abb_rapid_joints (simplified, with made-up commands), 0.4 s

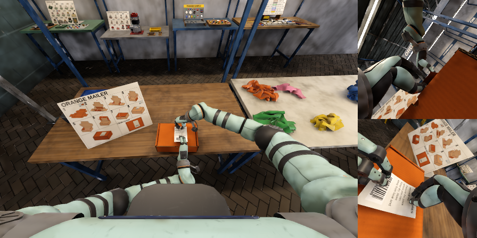R joints 53 27 -64 73 -121 52 143, 487 -9 893, 0 0 -100, 35 94 0, 6, tips 13 30 105, 18 49 106, 3 49 105. L joints 16 2 -71 69 -62 -99 135, 396 -16 906, 90 17 -39, -40 3 -91, 21, tips 12 -21 104, 18 -54 105, 4 -54 105. Torso joints 372. Base. Head 0 50. Camera 78 -1 1497, 62 0 -79, 0 -100 0
T_ROB_R: MoveAbsJ [52.8,26.5,-64.4,72.7,-120.9,51.6,143.3], v10, fine, tool0;
T_ROB_R: g_MoveTo 5.8;
T_ROB_R: Set_thumb [12.8,30.5,104.9];
T_ROB_R: Set_index [17.6,48.6,105.6];
T_ROB_R: Set_middle [3.5,49.0,105.3];
T_ROB_L: MoveAbsJ [15.9,1.6,-71.0,69.0,-61.9,-99.3,135.5], v10, fine, tool0;
T_ROB_L: g_MoveTo 20.6;
T_ROB_L: Set_thumb [12.0,-21.0,104.3];
T_ROB_L: Set_index [17.7,-54.0,105.2];
T_ROB_L: Set_middle [3.7,-54.4,105.1];
Set_torso [372.2];
Set_base [0.0,0.0,0.0];
Set_head [0.0,50.5];

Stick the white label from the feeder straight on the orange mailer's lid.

T_ROB_R: MoveAbsJ [52.5,26.1,-64.5,71.8,-120.6,51.1,142.6], v10, fine, tool0;
T_ROB_R: g_MoveTo 9.6;
T_ROB_R: Set_thumb [12.8,28.4,104.9];
T_ROB_R: Set_index [18.6,50.6,105.6];
T_ROB_R: Set_middle [3.4,50.2,105.9];
T_ROB_L: MoveAbsJ [15.5,2.1,-72.4,70.2,-60.8,-101.0,135.6], v30, fine, tool0;
T_ROB_L: g_MoveTo 17.8;
T_ROB_L: Set_thumb [12.7,-24.0,104.3];
T_ROB_L: Set_index [17.4,-53.7,105.2];
T_ROB_L: Set_middle [3.3,-54.0,105.1];
